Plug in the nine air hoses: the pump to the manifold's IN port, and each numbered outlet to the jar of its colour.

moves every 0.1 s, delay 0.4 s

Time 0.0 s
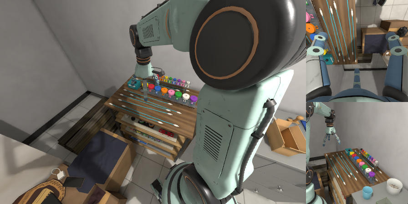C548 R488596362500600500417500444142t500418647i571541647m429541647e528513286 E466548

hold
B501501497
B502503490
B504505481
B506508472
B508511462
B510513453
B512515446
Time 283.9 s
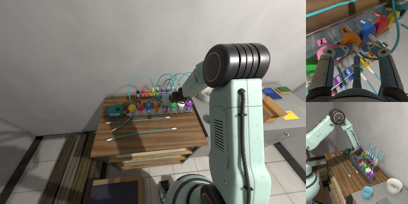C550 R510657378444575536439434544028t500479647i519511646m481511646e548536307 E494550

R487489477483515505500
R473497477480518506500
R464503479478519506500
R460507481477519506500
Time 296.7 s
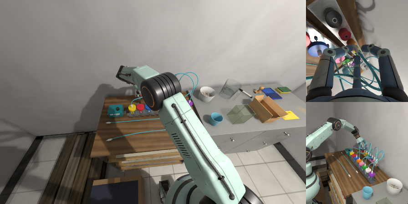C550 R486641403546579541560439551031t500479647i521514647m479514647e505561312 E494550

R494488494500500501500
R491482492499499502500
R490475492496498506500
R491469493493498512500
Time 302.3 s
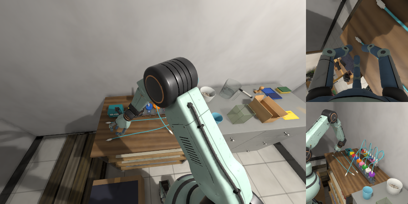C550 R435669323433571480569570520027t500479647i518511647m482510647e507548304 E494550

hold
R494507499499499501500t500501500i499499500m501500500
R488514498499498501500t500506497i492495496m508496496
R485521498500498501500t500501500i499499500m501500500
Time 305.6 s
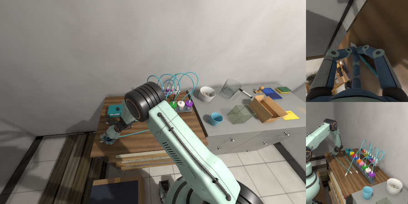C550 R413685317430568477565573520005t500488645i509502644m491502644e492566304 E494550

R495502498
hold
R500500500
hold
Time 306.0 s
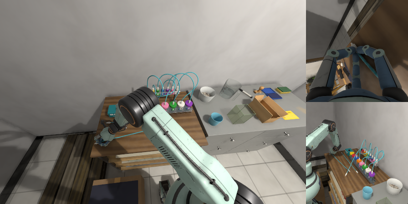C550 R407686315430568477565573520005t500488645i509502644m491502644e488569302 E494550

Rt500491501i507508503m493508503
Rt500489501i512511503m488511503
Ri513512503m487512503
Rt500497501i509507502m491507502
Rt500501500i506506502
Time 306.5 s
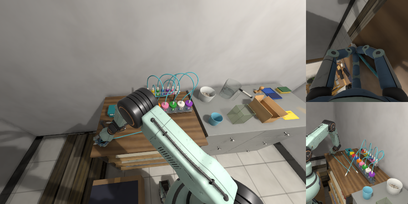C550 R406686315430568477565573520005t500488645i509502644m491502644e487569302 E494550

Rm495505502
R501501500
R503495501
R507488502i504505502m496505502
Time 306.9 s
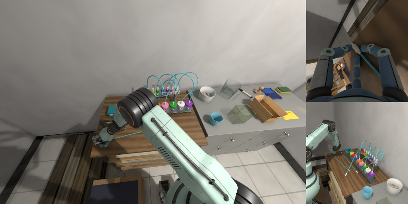C550 R406685315430568478565574520027t500478647i518510646m482510646e487569302 E494550

R511477504499497500500i500501501m500501501
R514471505499494500500i497497499m503497499
R517471506500488500500m504496499
R520474507501480500500
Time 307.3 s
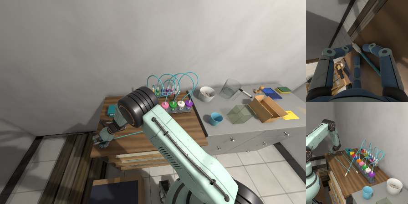C550 R408683315430568478565573520033t500479646i522514647m478514647e489566301 E494550

R524478509500473500500
R527482510500468500500i499499500
R530487510500466500500
R533490510500465500500
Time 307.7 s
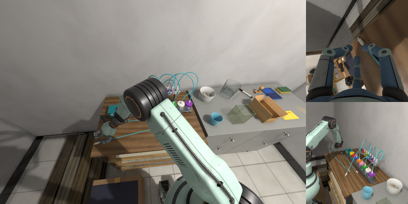C550 R416669318437568462558574535028t500479646i519511646m481511647e496559303 E494550

R534491511500465500500
R535492511500465499500
R535494510500464499500
R534496510500465500500
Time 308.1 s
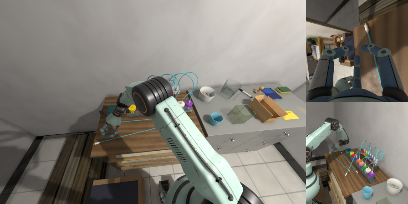C550 R431663321463568437533573559027t500479646i518511646m481511647e499565309 E494550

R535497509500465500500
R536497508500464500500
R535498508500464500500
R535499508500464500500
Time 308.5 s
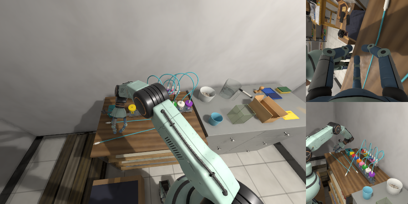C550 R447660326500569427499573569027t500479646i518511646m481511647e497575313 E494550

R535500508500465500500
R536501508500465500500
R535502507501464500500
R535503507501464499500
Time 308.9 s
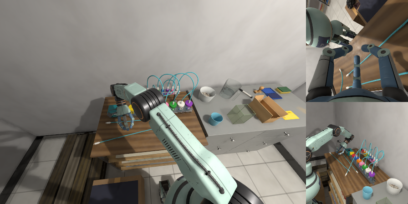C550 R464659330536569437464572559027t500479646i518511646m481511647e494578311 E494550

R535505507501465499500
R535507506500465500500
R535509506500464500500
R533511506501465500500
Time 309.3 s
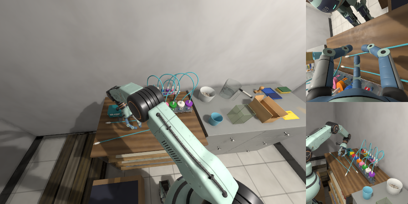C550 R481660335562570464439572534027t500479646i518511646m481511647e493569307 E494550

R530515505501467500500
R527518504500471500500
R521518503500479500500
R515516502500487500500
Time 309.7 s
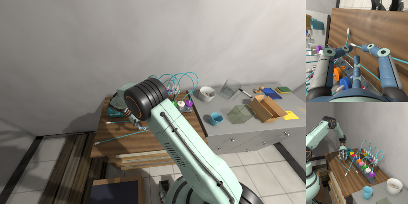C550 R494664338572570496430572504027t500479646i518511646m481511647e495557301 E494550

R507509501500494500500
R502503501500498500500
hold
hold
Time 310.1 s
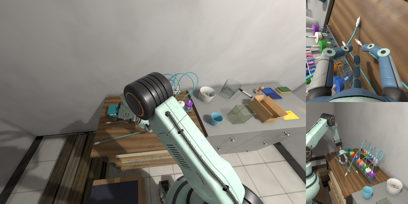C550 R504672341569570520433572481027t500479646i518511646m481511647e496553300 E494550

R506507503i499500500m501500500
R513514506500501500500t500508497i490495496m510494496
R516520508500502500500t500501500i499499500m502499500
R515523507t500510496i487492494m513493494
R513522505t500498502i503502502m497502502
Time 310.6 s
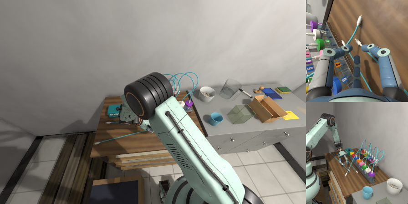C550 R504672341569570520433572480027t500479646i518511646m481511647e496554301 E494550

R508518503501500500500
R504513502i507504503
R502508501
Rt500499500
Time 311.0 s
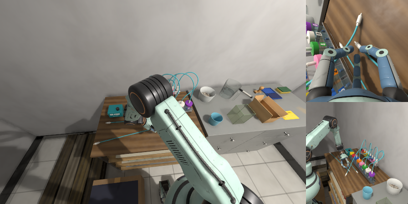C550 R511681344569570519433572481009t500486644i510506643m490506644e497561306 E494550

Rm497503501
Ri503504502m497504502
Ri503505503m497505502
Rt500506500i489496499m511496499
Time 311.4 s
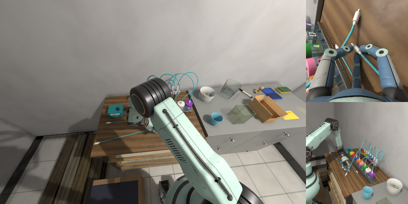C550 R513686345569570520433572482018t500481647i515506645m485506646e497563308 E494550

Ri479490489m521490489
Ri481491489m519491489
Ri485496491m514496491
R500500500t500503499i487499493m513499493
Rt500504498
Rt500505497
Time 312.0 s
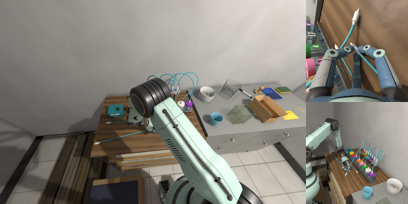C550 R513686345569570519433572482006t500485647i509501644m491501644e497564307 E494550

hold
hold
hold
R496493499500501501500
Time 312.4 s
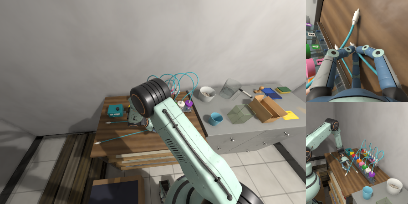C550 R513686345569570519433572482006t500486647i509502644m491502644e497564308 E494550

R491484499500501503500
R487475500501503508500t500498502
R483467502502507514500
R481463506503510520500t500497503
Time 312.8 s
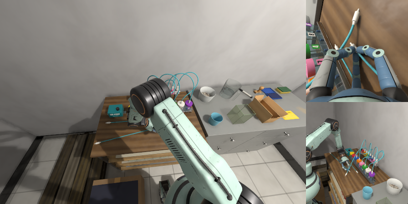C550 R512685345569570519432571482005t500488646i509502644m491502644e497563307 E494550

R482463511504512525500
R483464515504514528500t500500501
R483468518504514529500t500502498
R483471520505514530500
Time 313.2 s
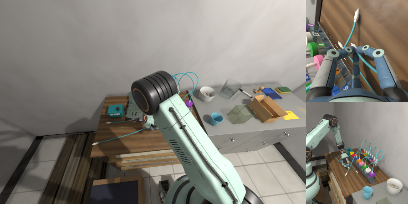C550 R505672346555582516418557491007t500485648i509502644m491502644e504548302 E494550

R484473521505514529500
R485477520504513528500
R485481519504512527500
R487486518504510524500
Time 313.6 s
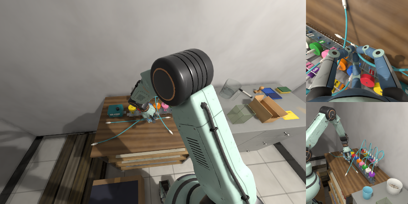C550 R497659352523596514403522511007t500485648i509502644m491502644e519533296 E494550

R488490516503509520500
R489493513503508518500
R491496511503507515500
R492498510502506513500
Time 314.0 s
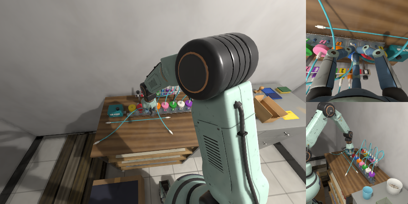C550 R489650361486597520407480530006t500485647i509502644m491502644e528528294 E494550

R491500509502506513500
R490502509502505512500
R491504509502504511500
R491508509502504509500
